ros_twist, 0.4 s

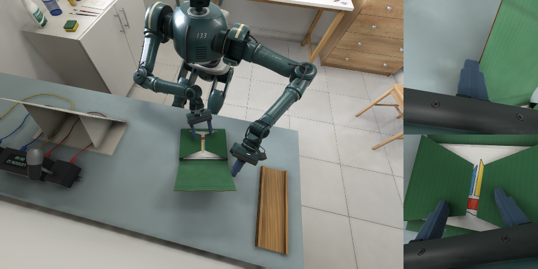R 442 228 31, 46 47 -75, 71 -71 0, 70. L 566 426 63, 76 -11 -64, 18 -91 37, 0. Base. Camera 838 395 790, -46 -20 -87, -43 90 2

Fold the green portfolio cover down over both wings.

right_twist: {linear: {x: 0.000, y: 0.000, z: 0.000}, angular: {x: 0.00, y: 0.00, z: 0.00}}
right_gripper: {position: 0.070}
left_twist: {linear: {x: -0.057, y: -0.021, z: 0.059}, angular: {x: 0.61, y: -0.07, z: -1.04}}
left_gripper: {position: 0.000}
cmd_vel: {linear: {x: 0.000, y: 0.000}, angular: {z: 0.000}}
